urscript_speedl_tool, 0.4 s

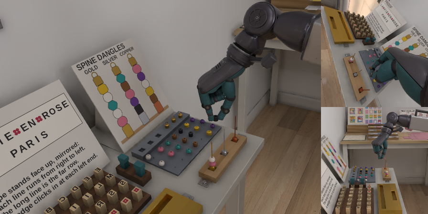R 93 391 592, 4 100 -5, -100 4 1, 0, tips 15 41 122, 16 62 122, 7 33 74, -8 29 65, -17 31 58. Base. Camera 1300, -5 51 86, 99 11 0

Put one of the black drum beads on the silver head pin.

speedl(in_tool([0.036, -0.028, -0.002, 0.00, 0.00, 0.00]), a=5)
rq_move(254)
set_thumb([0.000, 0.000, 0.000])
set_index([0.000, 0.000, 0.000])
set_middle([0.000, 0.000, 0.000])
set_ring([0.000, 0.000, 0.000])
set_little([0.000, 0.000, 0.000])
set_base([0.000, 0.000, 0.000])
